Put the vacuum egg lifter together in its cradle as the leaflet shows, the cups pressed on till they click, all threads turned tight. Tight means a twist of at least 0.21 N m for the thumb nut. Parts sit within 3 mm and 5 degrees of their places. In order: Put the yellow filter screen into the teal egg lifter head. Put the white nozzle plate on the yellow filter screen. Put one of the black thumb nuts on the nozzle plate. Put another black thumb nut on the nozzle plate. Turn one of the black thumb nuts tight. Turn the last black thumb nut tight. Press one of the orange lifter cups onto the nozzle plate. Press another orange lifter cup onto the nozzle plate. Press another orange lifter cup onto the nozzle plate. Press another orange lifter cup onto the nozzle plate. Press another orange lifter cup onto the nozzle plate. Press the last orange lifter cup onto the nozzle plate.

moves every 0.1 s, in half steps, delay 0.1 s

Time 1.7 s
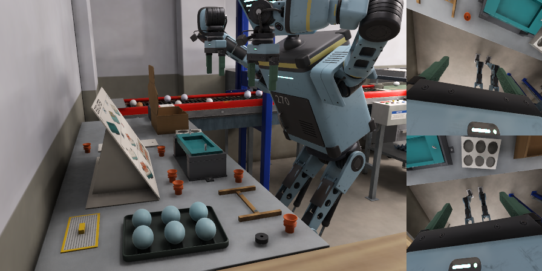C515 R514529588500600500464500593110e511488663 L545533506499600500463500593110e616485476

hold
R500492500e486518495 L500492500e507480510
R503474500e471538485 L501474502e515446524
R503458500498500501500e470536477 L502456503500500503500e521420534
R501450502e481524475 L501450502e518416534
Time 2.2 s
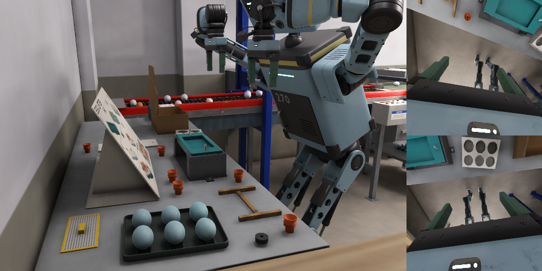C515 R514523588500600500464500593110e507493660 L545527506498600500463499593110e618475480

R501454502e488516474 L502454499e513424530
R499470498e495514476 L499468498e504436525
R496492498502500499500e496516485 L496490498500500497500e496458515
R496504498e498512491 L496504498e493484508
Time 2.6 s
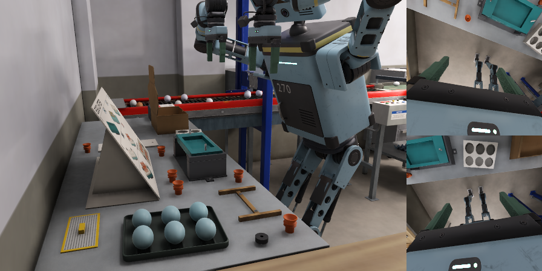C515 R514516588499600500464500593110e505496656 L545520506498600500463500593110e620461485

R499508498502500499500
hold
R503494500500500500500 L503494500
hold
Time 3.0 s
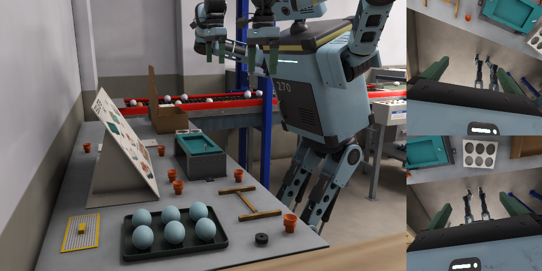C515 R514517588500600500464500593110e505497655 L545521506499600500463500593110e619462485

B501501500
B504505499
B509510497
B513515496
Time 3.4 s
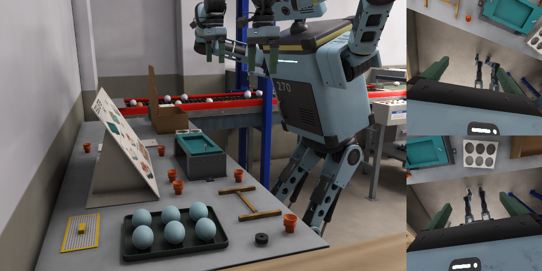C515 R513517587500600500464500593110e504497655 L544520505499600500463500593110e619462484

B517519495
B521523495
B524527494
B526530493
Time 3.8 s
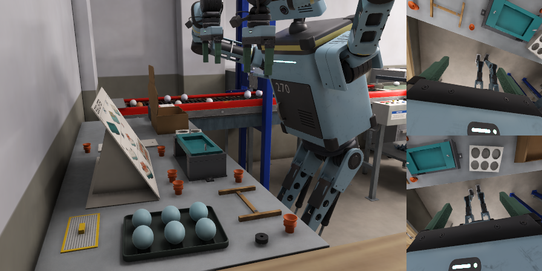C515 R509517577500600500465500594110e501497646 L538520495499600500465500594110e614462475

B529533491
B531535491
B532536491
B533536491
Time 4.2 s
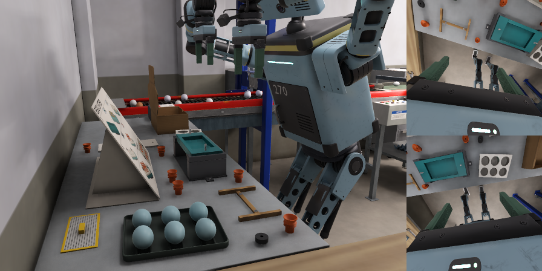C515 R500517560500600500468500595110e494497628 L528521477499600500468500595110e601462453

B534537491
B533537491
B532536491
B530534491
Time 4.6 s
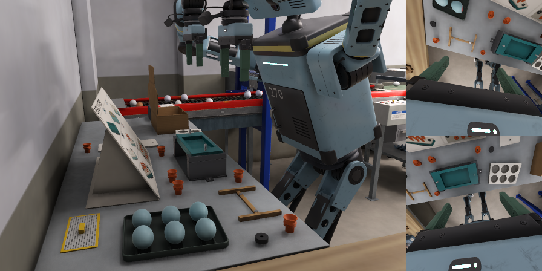C515 R491517543500600500471500596110e487497611 L516521459499600500470500595110e589462433

B528532492
B526530493
B523526494
B520522495
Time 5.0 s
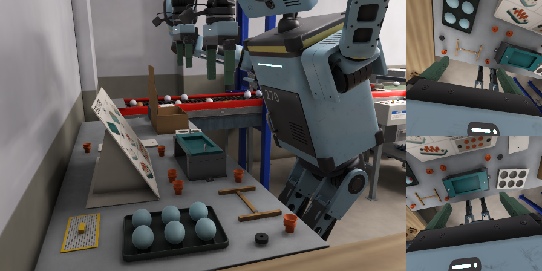C515 R484517529500600500473500596110e481497598 L507521445499600500472500596110e580462418

B516517496
B512513496
B507509497
B503504499
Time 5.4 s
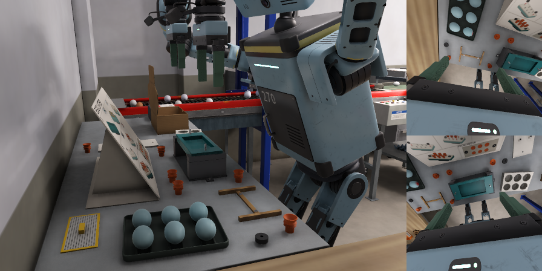C515 R480517523500600500474500597110e479497592 L502521439499600500473500596110e575462410

hold
hold
hold
hold
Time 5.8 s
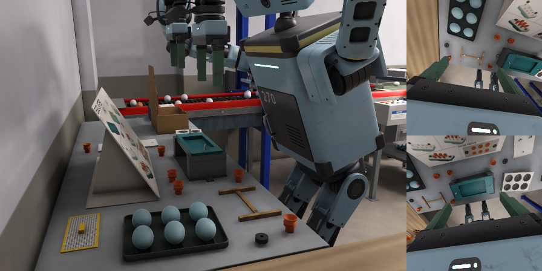C515 R480517524500600500474500597110e478497592 L502520439499600500473500596110e575462410

hold
hold
hold
hold
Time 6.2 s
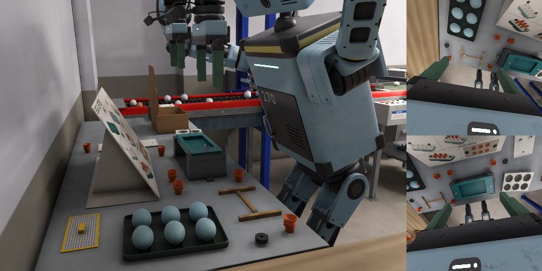C515 R480517523500600500474500597110e478497591 L502521439499600500473500596110e575462410

L500500497
L502498493500498500500
L503496488498496501500
L507494480500496503500
L511492472500494503500e524500495
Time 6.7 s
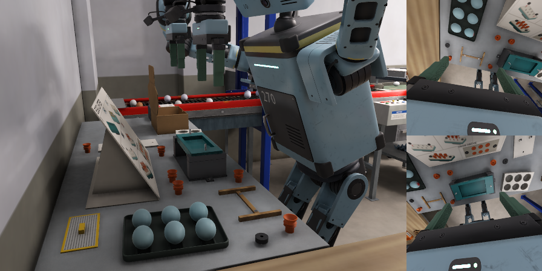C515 R480517523500600500474500597110e478497591 L503520437498600500472500596110e575462410

L513488465498492504500e529498495
L516486458498490504500e534502492
L519486453498488504500e539506488
L525488446499486506500e543508487
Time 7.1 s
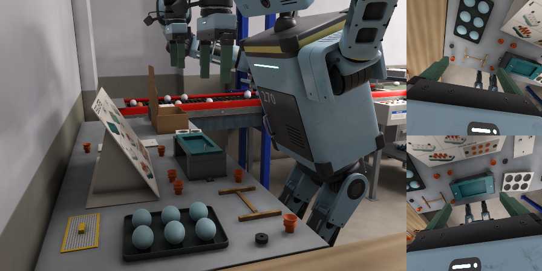C515 R480517523500600500474500597110e478497591 L505518430496600499467500594110e582462408

L529486443499486506500e549510485
L534488439499484506500e551514484
L536492438500484507500e554518485
L538496438502484506500e555524483
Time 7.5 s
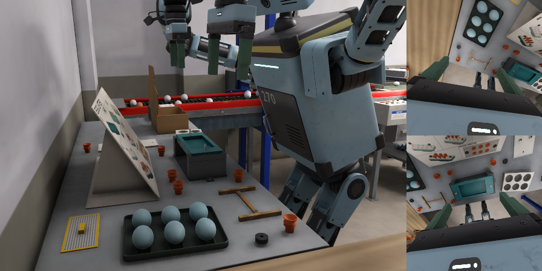C515 R480517523500600500474500597110e478497591 L512515418492600498456498590110e592465405

L542500440504484505500e554530482
L545504441504484505500e554536482
L545510443506486505500e554540482
L544518449508488504500e550544483
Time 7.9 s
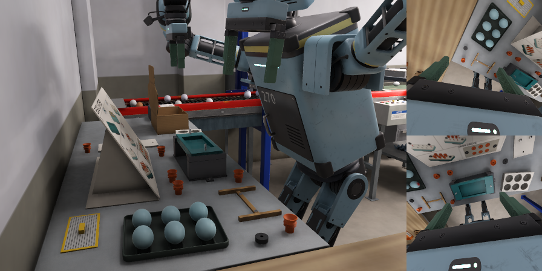C515 R480517523500600500474500597110e478497591 L521515404487599499446494584110e604471401

L542524453508488504500e545550481
L537532459511490504500e540556480
L532534466511492504500e533560480
L525540473511496502500e524564479
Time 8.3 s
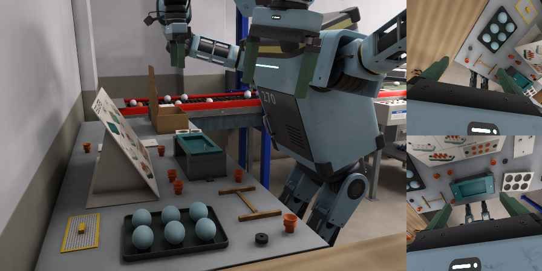C515 R480517523500600500474500597110e478497591 L531521393483598506439484578110e616486395

L518544481511498502500e517566480
L510546490511500502500e508564481
L503548498511504502500e498566481
L495546504511506502500e491564482
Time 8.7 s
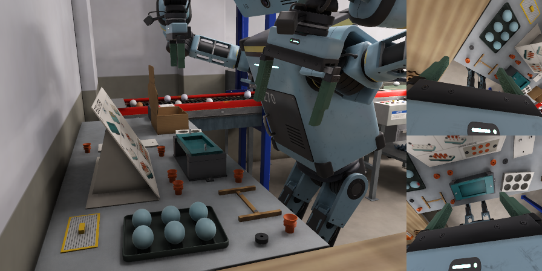C515 R480517523500600500474500597110e478497591 L534531390481597515439476575110e618500391

L486542511508510501500e482558483
L478542517507512500500e472556483
L473540521506512498500e465552484
L470534523503512498500e459544486
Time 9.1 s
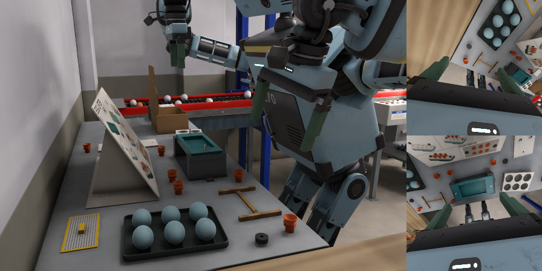C515 R480517523500600500474500597110e478497591 L531540392482596523445471578110e612512387

L468532524502514496500e456540488
Re498498501 L466528528499514496500e453530491
L465522527498514497500e451522492
L463518528495514496500e450516493
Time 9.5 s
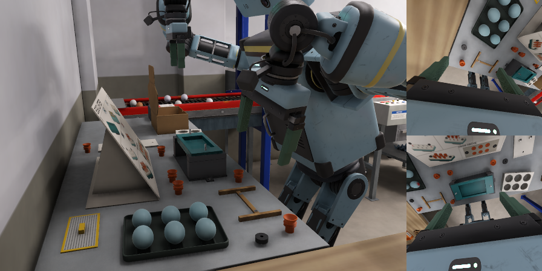C515 R480517523500600500474500597110e478497591 L524547398487596525452472583110e602519385

L465514529494514495500e446510495
L466506528492514496500e450502497
L468504524489514496500e452498499
L470504523489514496500e453494501
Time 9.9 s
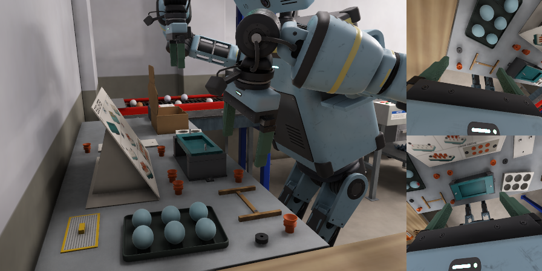C515 R480517523500600500474500597110e478497591 L517549403492597522459477588110e594520385

L471500522489512496500e458490501
L476496518488510497500e460488503
L479496516488510497500e467490503
L480492513489508498500e468484504
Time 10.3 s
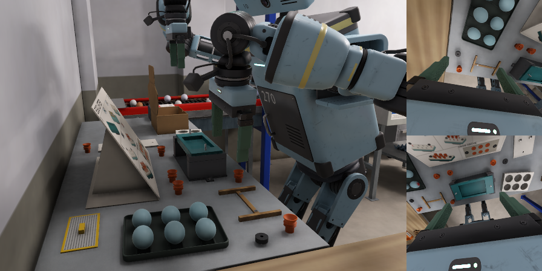C515 R480517523500600500474500597110e478497591 L511549407497599514467486593110e584518385

L483492510489508498500e475484504
L484492509489506498500e474486505
L488494507490506497500e482486503
L489494506492504499500
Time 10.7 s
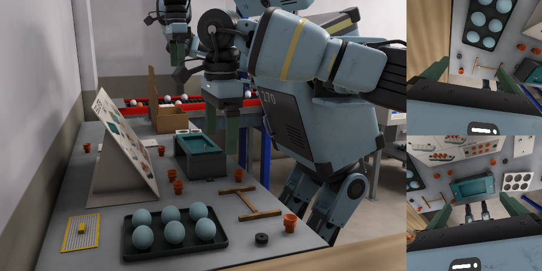C515 R480517523500600500474500597110e478497591 L506547410499600504473496596110e577514386

L494496505494502499500
L495496504497502500500
L497496500497502500500
hold
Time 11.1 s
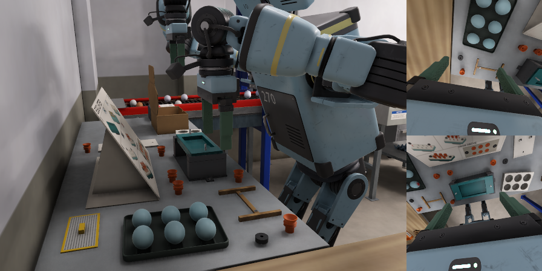C515 R480517523500600500474500597110e478497591 L505546411500600501475499597110e575513387

hold
R492504526e505486534 L476518498500500503460
R484510555e512476569 L452538496499500506460
R476516578e520474595 L426552498497500510460
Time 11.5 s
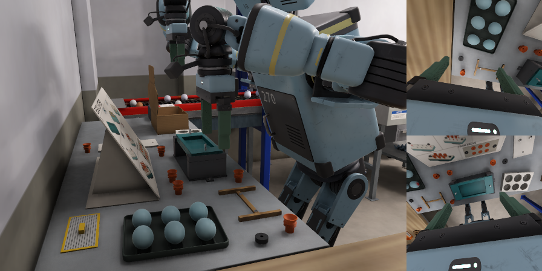C515 R479518527500600501474500597110e480495599 L502549410499600500475500597094e572514387

R473522593e530476605 L410554500497500512460e446510515
R471524597500500500500e537478608 L402554504497500512473e436510521
R471526600e539490601 L396550506497500512500e432512526
R471532600e533516590 L396550511497500512500
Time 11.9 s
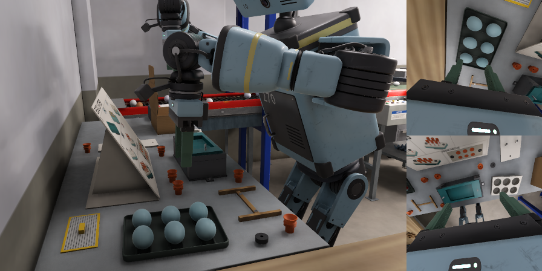C515 R474522546500600500474500597110e487491621 L483560411491600498475500597046e559517392

R471534600 L392546514497500512500
R472536599 L392542517497500512500
R471536597 L392542517497500512500
R471538595 L395540520496500515500
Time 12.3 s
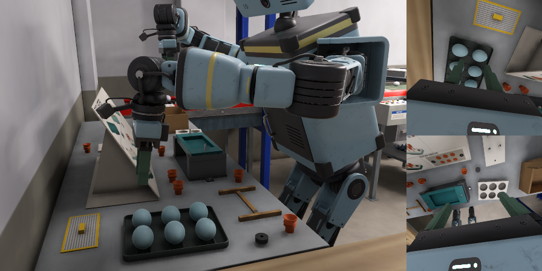C515 R468530568501600500474500597110e494499638 L460570414483599496475500597046e542522402

R473540593501500502500e541530564 L396542521496500515500
R475544589 L401544522497500512500
R476542581 L413546521497500512500
R482538562 L438544514
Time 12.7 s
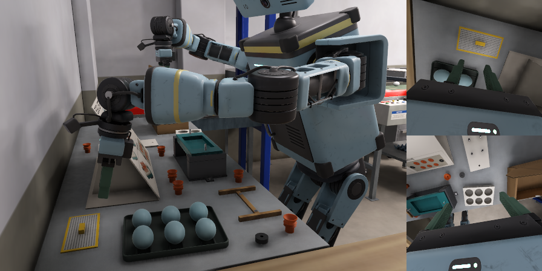C515 R462539587500600500474500597110e503506650 L439579418475597494475500597046e528527416

R489526541 L466540505499500506500
R496512518 L484526499e489506516
R498504504 L496514498e496498505
Le498498501
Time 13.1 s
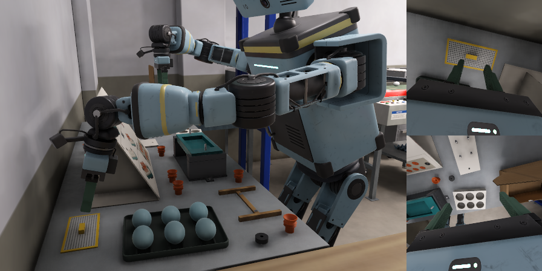C515 R460544595500600500474500597110e505508653 L432586419472596493475500597046e524529421

R500500500 L500502500
hold
hold
hold
